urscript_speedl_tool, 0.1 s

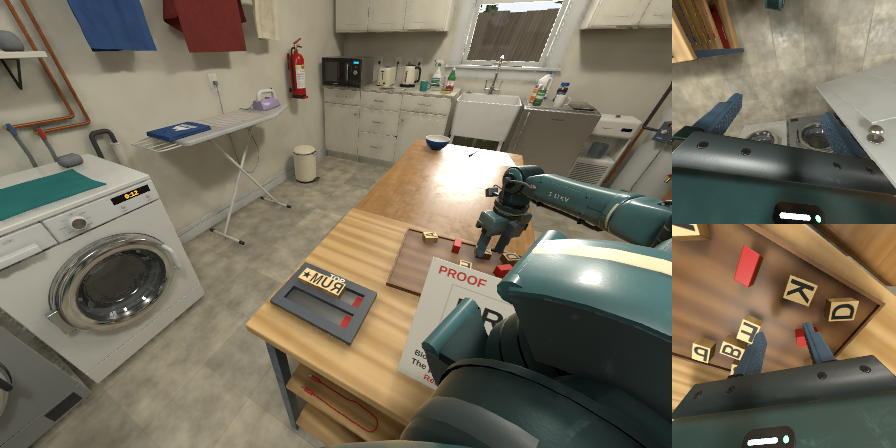R 418 458 511, 0 100 -1, 97 0 23, 52. L -459 143 51, 0 100 0, -77 0 -64, 110. Base. Head -40 36. Camera 531, 0 59 81, 100 0 0

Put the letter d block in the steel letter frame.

speedl(in_tool([0.011, 0.227, 0.010, 0.00, 0.01, 0.43]), a=5) # right
rq_move(135) # right
speedl(in_tool([0.000, 0.000, 0.000, 0.00, 0.00, 0.00]), a=5) # left
rq_move(0) # left
set_base([0.000, 0.000, 0.00])
set_head([0.00, 0.00])
